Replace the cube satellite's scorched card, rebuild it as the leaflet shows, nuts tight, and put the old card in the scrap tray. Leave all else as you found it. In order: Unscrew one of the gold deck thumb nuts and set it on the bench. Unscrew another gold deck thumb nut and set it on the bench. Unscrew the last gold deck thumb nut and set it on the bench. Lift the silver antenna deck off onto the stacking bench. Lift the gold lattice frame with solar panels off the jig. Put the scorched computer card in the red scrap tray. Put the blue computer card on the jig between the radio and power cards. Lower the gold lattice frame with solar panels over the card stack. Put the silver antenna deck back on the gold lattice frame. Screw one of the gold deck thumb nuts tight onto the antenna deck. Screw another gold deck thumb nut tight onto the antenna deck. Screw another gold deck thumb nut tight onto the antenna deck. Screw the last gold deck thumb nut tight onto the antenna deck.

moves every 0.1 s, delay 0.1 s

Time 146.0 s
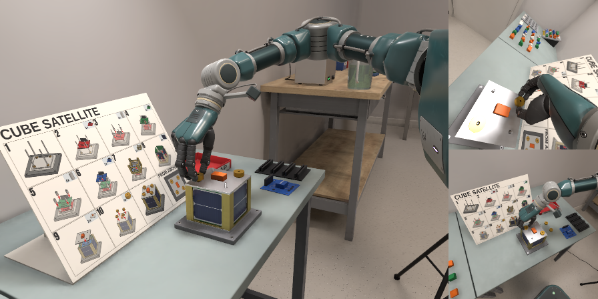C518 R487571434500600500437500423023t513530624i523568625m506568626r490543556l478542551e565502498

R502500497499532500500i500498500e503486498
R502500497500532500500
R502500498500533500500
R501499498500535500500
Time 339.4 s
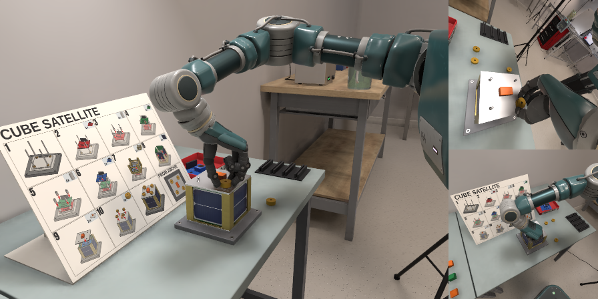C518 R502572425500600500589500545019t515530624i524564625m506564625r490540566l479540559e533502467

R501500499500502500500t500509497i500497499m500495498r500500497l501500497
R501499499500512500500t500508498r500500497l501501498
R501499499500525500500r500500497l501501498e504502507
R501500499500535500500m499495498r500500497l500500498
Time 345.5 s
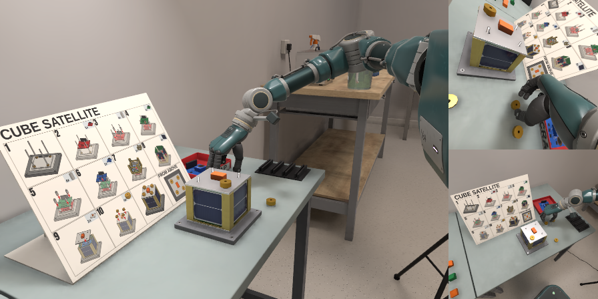C518 R503592476501600500413501451029t515525624i523569625m506569625r490541565l478539559e596511509

hold
hold
R501499499500501500500
hold
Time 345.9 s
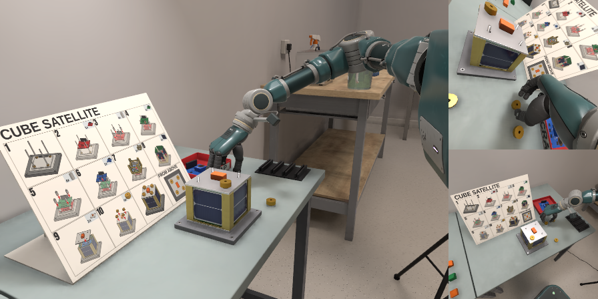C518 R503592476501600500413501451029t515525624i523569625m506569625r490541565l478539559e596511509

hold
hold
R500506499
R499513499t500502500i500498500m500498500
R499516499t500504500i500495500m500495500
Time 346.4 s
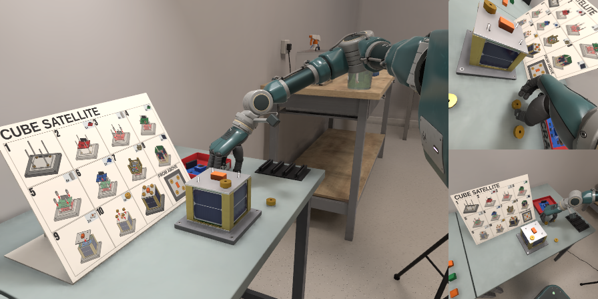C518 R503594476501600500413501451029t515525624i523569625m506569625r490541565l478539559e595512509

R499514499
R500508499t500504500i500495500m500495500
R501503499t500503500i500495500m500495500
Rt500499500i500499500m500499500
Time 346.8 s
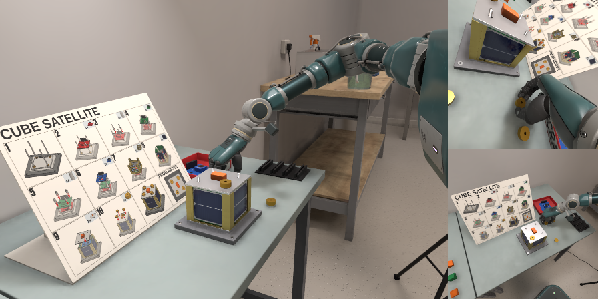C518 R502599476501600500413501451020t515529624i524563626m506564625r490541565l478539559e593513508

R501498499t500505499i500498499m500499499
R501487499500498500500t501511497i499497498m500497498r500500497l501501498
R500472498500496500500t501514496i499495498m500494497
R499457494501492501500i499494498r500500497l501501497e506490500
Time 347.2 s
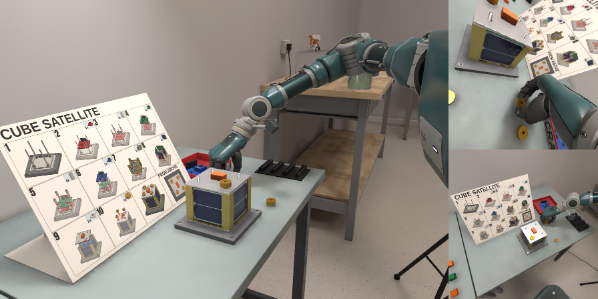C518 R502596477501600500414501450018t515530624i524563625m506563625r490541564l479539558e594513509

R498448487500488500500t501512497i499493499m499493498r500500497e504487500
R496447478500484500500l500500498e496488499
R493452469500483500500r500500497l500500498e486488497
R490463458500482500500i499494498l500500498e476488495
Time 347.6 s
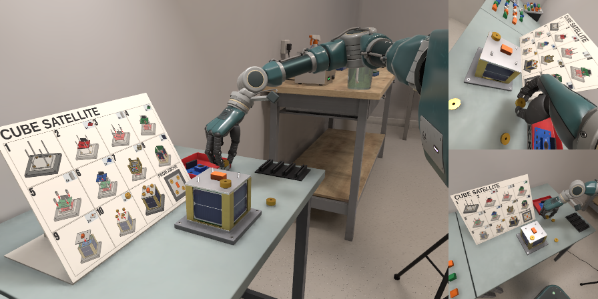C518 R501576471500600500424500435017t515530624i524562626m506562625r490541561l479540555e595509509

R488473452500483500500t501513496r500501497l500501498e468488492
R488483451500485500500
R490491456500488500500r500501498l500501498
R494501469500492500500
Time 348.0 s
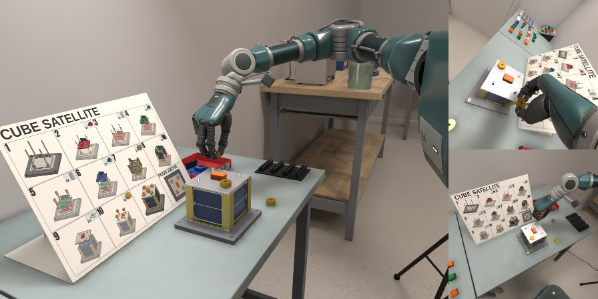C518 R496566453500600501440501420016t515531624i524562625m506562625r490542558l478541553e584503506

R497508484
R499508494499499500500r500501499l500501499
hold
hold
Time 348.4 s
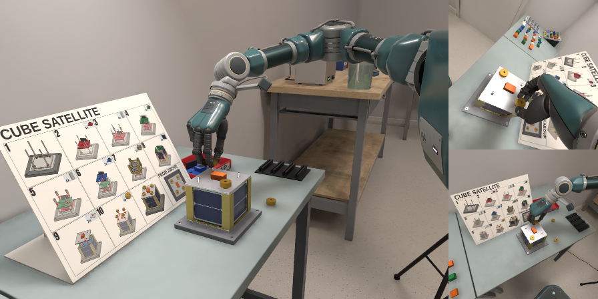C518 R494569447500600500444500417016t515531624i524562625m506562625r490542556l478542551e577504504

hold
hold
R501500499
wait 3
R502499499
R503500499t500512497
R503501499
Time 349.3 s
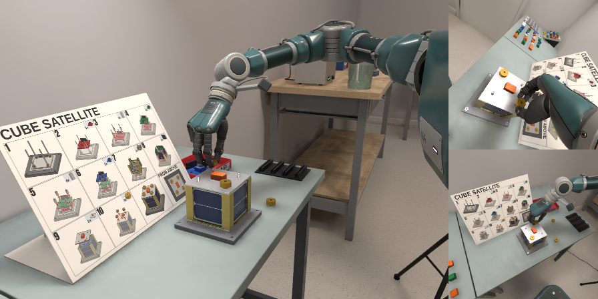C518 R495569447500600500444500417016t515531624i524562625m506562625r490543556l478542551e577504504

R502503499
R501504499
R500505499
R501506499
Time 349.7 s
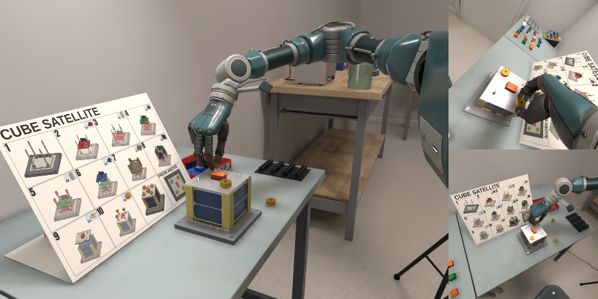C518 R495570447500600500444500417017t515530624i524562625m506562625r490543556l478542551e578505504

R501505499
hold
hold
R501501499501513500500e505493501
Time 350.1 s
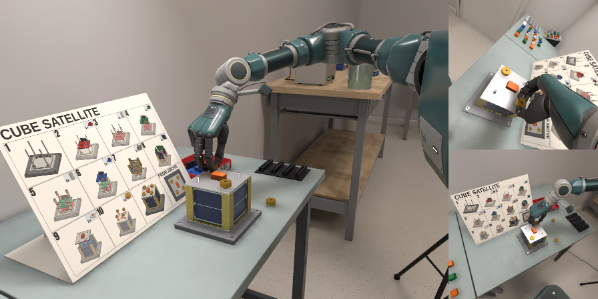C518 R495571447500600500444500417016t514531624i524562625m506563625r490543556l478542551e577505504

R501501499500527500500
R502500499500534500500e509481500
R502500499500534500500
R501501499500534499500e503492500
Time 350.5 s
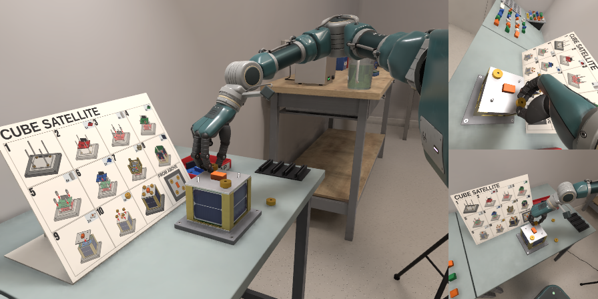C518 R495572447500600500419500441016t513532624i524562625m505563625r490543556l478542551e580501504

R502501499500535499500
R502501499500537500500t503511497i498493498m501493497
R501500498501539500500
R501500498501545500500e475498490
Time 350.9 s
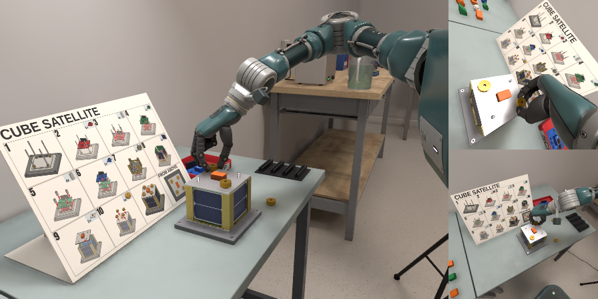C518 R495572447500600500401500487016t514532624i524563625m506563625r490543556l478542551e579499504

R501500498500550500500
R501500498500554500500e457493477
R501500498500555499500
R501499497501555499500
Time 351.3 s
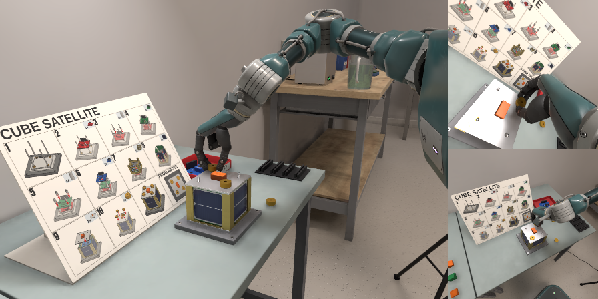C518 R495571447500600499415500553016t514532624i524563625m507563625r490543556l478542551e567498498

R501499497501553499500e457501469
R501499497501548499500
R501499497501537499500t503508498i499494498m500494498
R501499498501509499500t501503499i500498499m500498499
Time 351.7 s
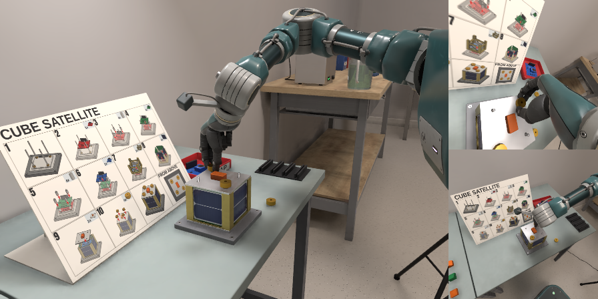C518 R495571447499600500469500595016t514531624i523563625m507563625r490543556l478542551e550497487

R501499498500481499500t500499500i500501500m500501500e511496509
R502498499500461499500t500499500i500502500m500501500
R502497499500452500500t500499500i500502500m500502500
R501498499500449500500t500498500i500502500m500502500e542500530
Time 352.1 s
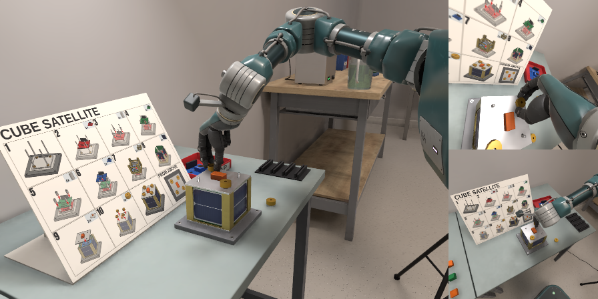C518 R495571446500600501444500583020t515529624i524565625m507565626r490543556l478542551e553497489

R501498500500448500500
R501499499500448500500
R502499500500449500500i500501500r500500503l501498502e543506522
R501499500500452501500r500499504l500499502
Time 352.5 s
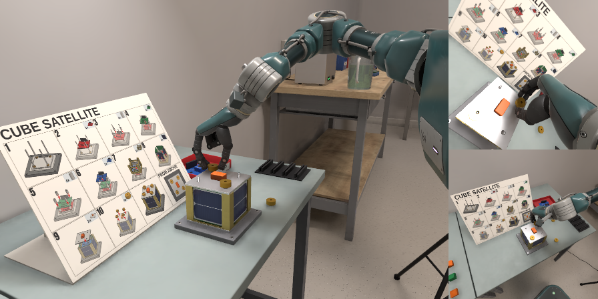C518 R495571447501600501403501526024t515528624i524566626m507567626r490543556l478542551e569498500

R500499500499456501500t500499500r500497504l500499504e525497509
R500499500499460500500r500498505l500499503
R499499500499463500500r500499505
R499499499500465501500l501500502
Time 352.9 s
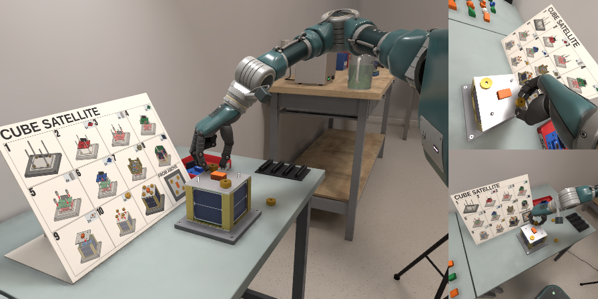C518 R495571447501600501406501466025t514527624i524567626m506567626r490540562l478540555e579497504

R499500499500465501500e500522504
R500501499500464501500r500500501l500500502
R501502500499468500500t501504501i500494500m500494500r500500501l500499503
R501501499500478501500r500500501
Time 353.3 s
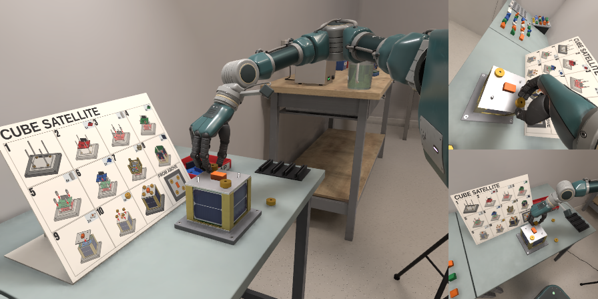C518 R495571447500600501433501426025t514527624i524567626m506567626r490540565l478540557e579503505

R501501498500496500500t500505500i500494500m500495500
R502501499500516500500t500503499i499497499m500498499
R502500499500529500500t501509497i499496498m500496498r500500498l501500498e509487501
R502500499500534500500t502514496i499493498m499494497r500500497
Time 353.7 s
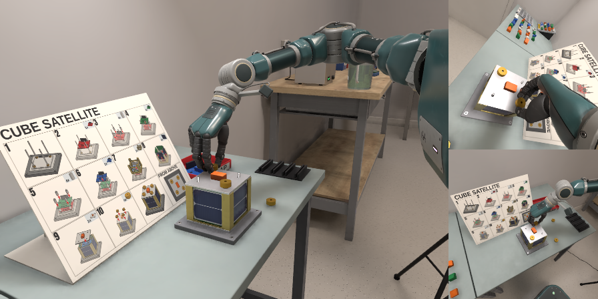C518 R495572447500600500431500428018t514530625i524564626m507563626r490540566l478539559e579505505

R502500498500535500500t503513496i499492498m499493497r500500497l501501497e503491499
R502500498500535500500r500500497
R501499498500537500500i498492497m500493497r500500497l500500498
R501499498501538500500r500500497l500500498
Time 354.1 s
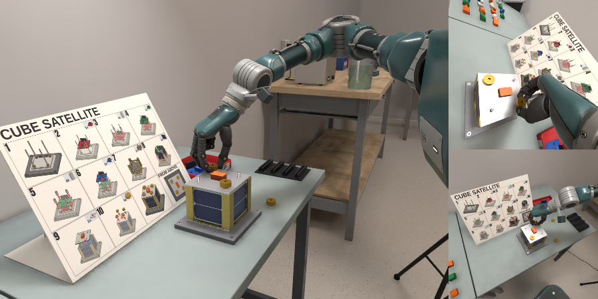C518 R495572447500600500405500468016t514532624i525564626m506563625r490540562l479540556e581501505

R501499498501542500500
R501499497501548500500r500501497l500501498e469498488
R501499497500553500500
R500499497500555500500r500501498l500501498e453494474
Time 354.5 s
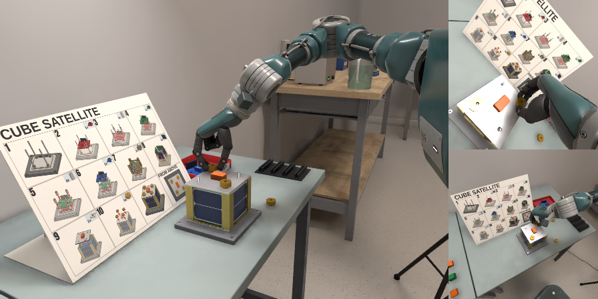C518 R495572447500600500404500529016t515532624i524564625m506562625r490541559l479541553e573501502

R500499497501555500500
R500498497501554499500r499501498l500501498e455498469
R500498497501550499500
R501498497501544500500t502511497m500494498
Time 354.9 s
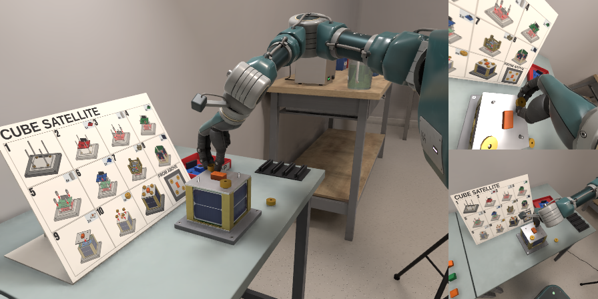C518 R495572447500600499450501587016t514532624i524564625m506562625r490542556l478542551e555500492

R501498497501522500500t501505499i499496499m500497499
R501498498501492500500t500499500i500501500m500500499r501500501l500500501e504496503
R501497499500467500500m500501500
R501497499500454500500t500498500i500501500m500501500
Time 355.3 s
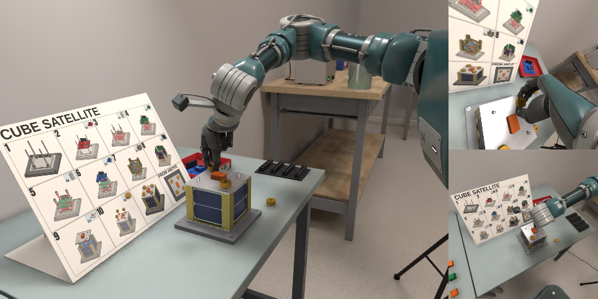C518 R495571447500600501464499593019t514530624i524565626m506563625r490542556l478542551e549501487

R501497499500449500500t500498500i500502500m500502500e540498528
R501498499500448500500
R501498499500449500500i500501500
R501500500500449500500i500499500e543506522
